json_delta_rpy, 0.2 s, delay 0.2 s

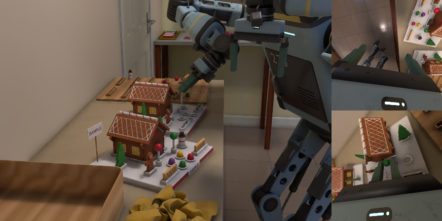R 441 -133 105, 67 -23 -70, -62 -70 -36, 20. L 401 272 264, 0 0 -100, 64 -77 0, 110. Base. Camera 920 1105 501, -30 -89 -34, -95 32 -1

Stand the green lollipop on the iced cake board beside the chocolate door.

{"right": {"position": {"x": 0.8, "y": 0.4, "z": -1.3}, "grip": 0.16}}
